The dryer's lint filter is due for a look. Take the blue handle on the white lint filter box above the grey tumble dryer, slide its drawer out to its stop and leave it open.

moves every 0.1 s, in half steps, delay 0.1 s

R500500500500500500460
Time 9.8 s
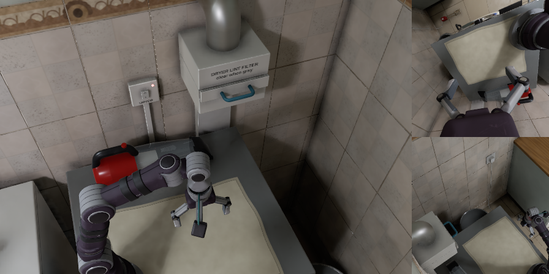C549 R496686355502600504404503474092e450652343

R501496509501496497460
R504492521503490489460
R504486537504480481460
R507482552506472475460
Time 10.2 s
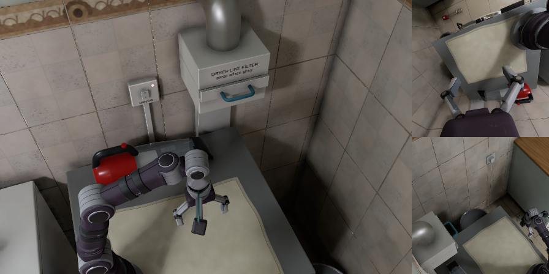C549 R496685357506600505405508470076e449652343

R507478564507468470460
R508476570509466469465
R509476575509464466500
R509476575509464466500
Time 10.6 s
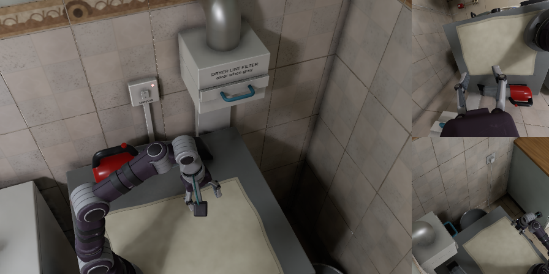C549 R497682366519598510413522456044e447652343

R510478576509464466500
R510478576509464466500
R508480577509464466500
R508480577509464466500
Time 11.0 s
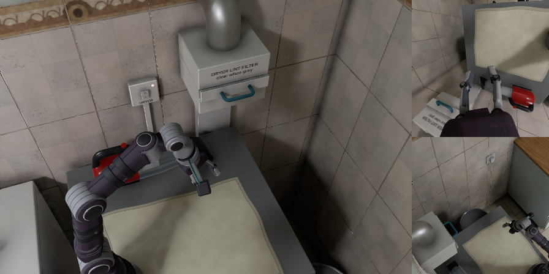C549 R499679377534592520429539442032e445652343

R508482577509464466500
R508484577509462466500
R509486579509462466500
R509486579509462466500
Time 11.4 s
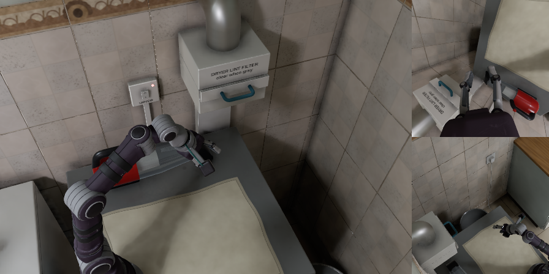C549 R500677389545583532450553432032e445652344

R508488577509464466500
R510490576509464466500
R510492576509464466500
R510492576509464466500
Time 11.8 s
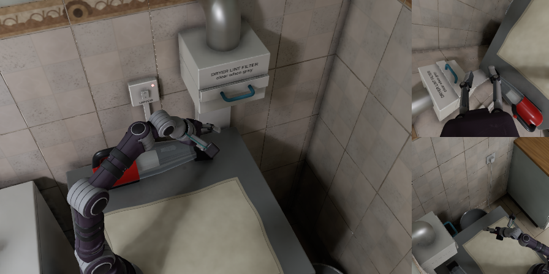C549 R502675401552573545475563427032e446652346

R508492577509464466500
R508494577509464466500
R508496573508466467500
R508498566507468470500
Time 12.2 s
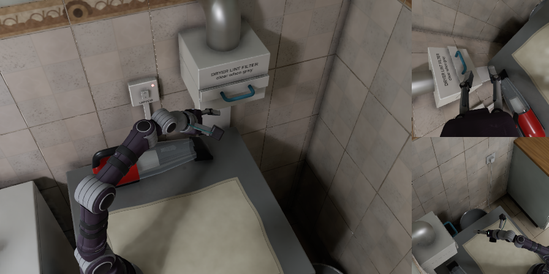C549 R503674413554561559501569428032e448653348

R507498552506474475500
R505498542504480481500
R504498528504486488500
hold
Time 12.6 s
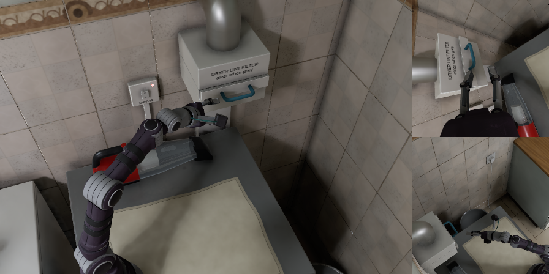C549 R504673422553552568520569431032e451654351

R503500508502496496500
hold
hold
hold
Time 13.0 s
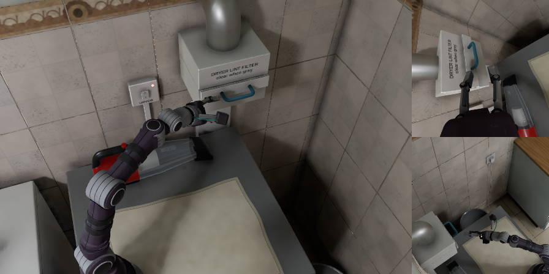C549 R504673423552550570524570432032e452654352

R501500502
R511504510503502501500
R525506522507502500500
R542512537512504500500
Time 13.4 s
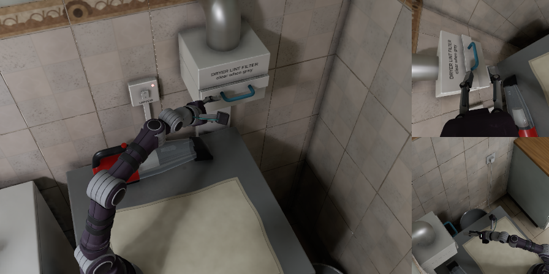C549 R505674424552549570524570433032e452655352

R556516548516506499500
R560522554518508498500
R560526559520508497500
R554528556518508498500
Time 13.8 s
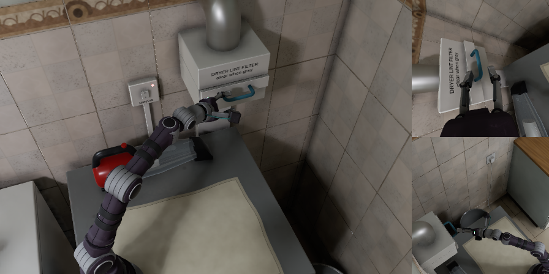C549 R514677432555543572521576439032e460661360

R543526551516506499500
R533522538513506499500
R521516527
hold
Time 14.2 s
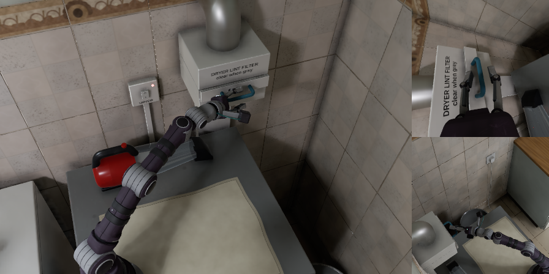C549 R520680439557537573520580444032e464668366

R505504508
hold
hold
hold
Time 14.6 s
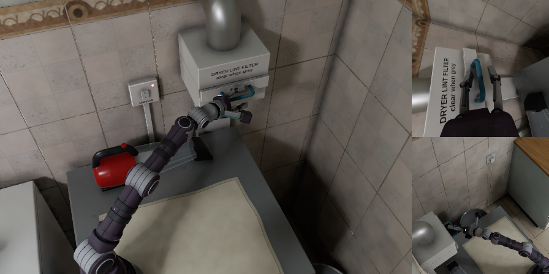C549 R521681440558536573520581444032e465670368

hold
R500500500500500500468
hold
hold
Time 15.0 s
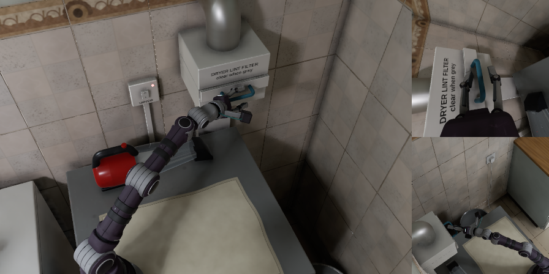C549 R521681440558536573520581444031e465670368

hold
hold
hold
hold
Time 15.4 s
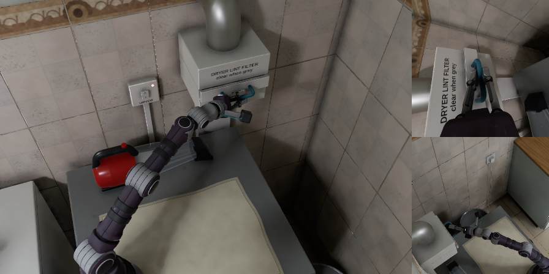C549 R521681440558536573520581445009e465670368

hold
R501502497
R505502485
R510502470
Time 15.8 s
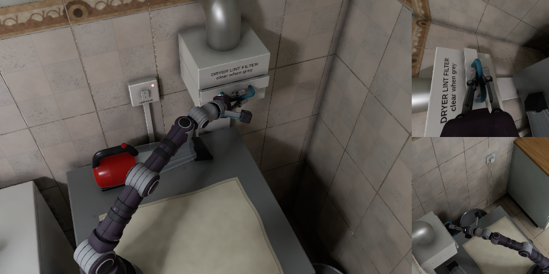C549 R521681440558536573520581445009e465670368

R518502446
R527502426
R532502412
R533502406
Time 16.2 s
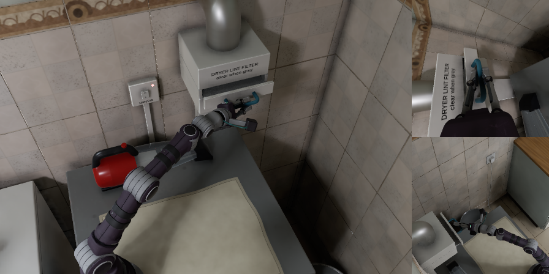C549 R524681432557536574521581445009e466666362

R534502403
R533502406
R531502414
R526502425500502500500
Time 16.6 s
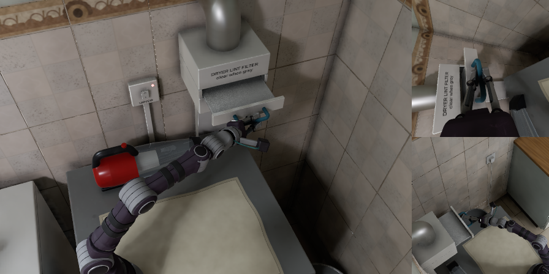C549 R529681417557536574521581445009e466661352

R522502441
R517502456500500500500
R511502469
R508502479
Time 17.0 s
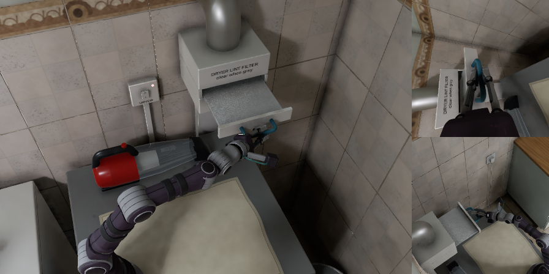C549 R532681408557535574521581445009e466660346

R506502487
R504502491
hold
hold
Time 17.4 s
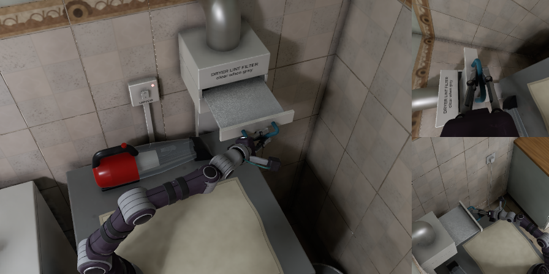C549 R533681406557535574521581445009e466660346

hold
R500500500500500500500
hold
hold
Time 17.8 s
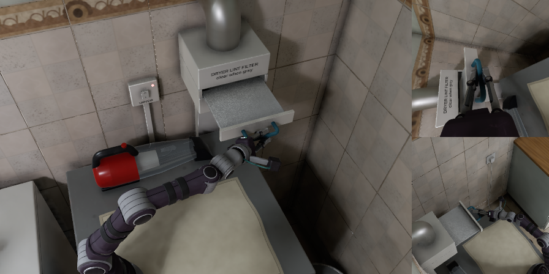C549 R533681406557535574521581445009e466660346

hold
R500500500500500500520
R501500497
R501500494500502500500
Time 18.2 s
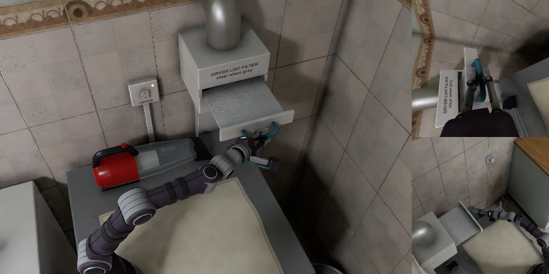C549 R533681406557535574521581445009e466660346

hold
hold
hold
hold
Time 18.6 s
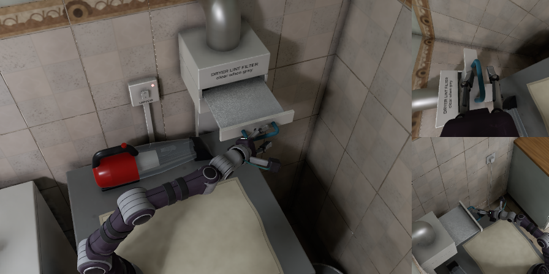C549 R533681406557535574521581445029e466660346

R499500498
hold
R494494490
R486486481
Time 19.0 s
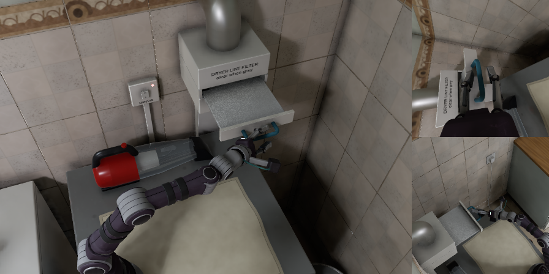C549 R533681405557535574521581445029e466660346

R472470463
R460454447
R450442435
R448436431
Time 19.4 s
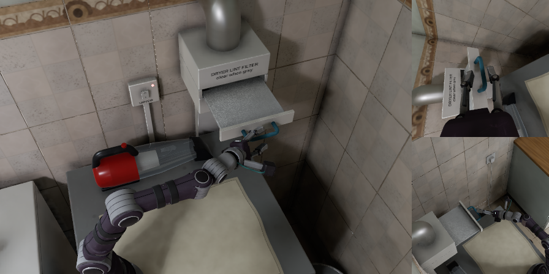C549 R528676400558535574521581445029e461657343

R454444442
R464456457
R479472473
R489486486
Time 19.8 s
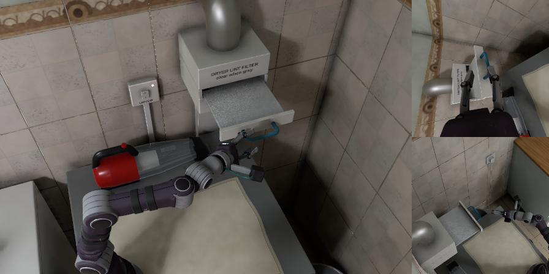C549 R521667391558535574521581445029e452653340

hold
hold
hold
hold
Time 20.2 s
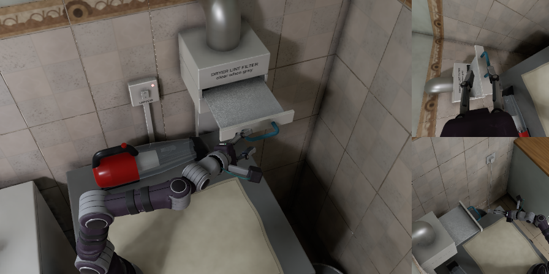C549 R521666389557535574521581445029e450652340

hold
hold
hold
hold
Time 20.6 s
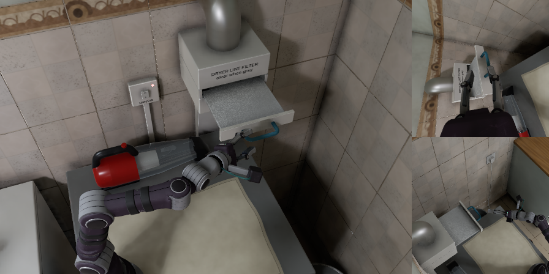C549 R521666389557535574521581445029e450652340

hold
hold
hold
hold
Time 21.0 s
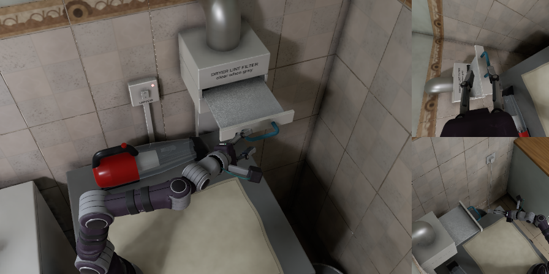C549 R521666389557535574521581445029e450652340

hold
hold
hold
hold
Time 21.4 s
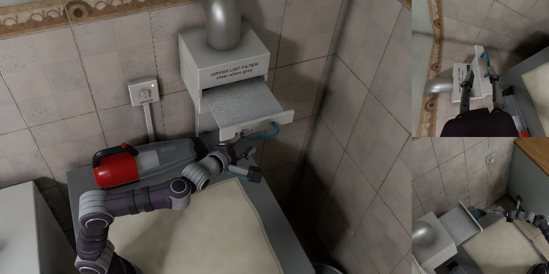C549 R521666389557535574521581445029e450652340

done
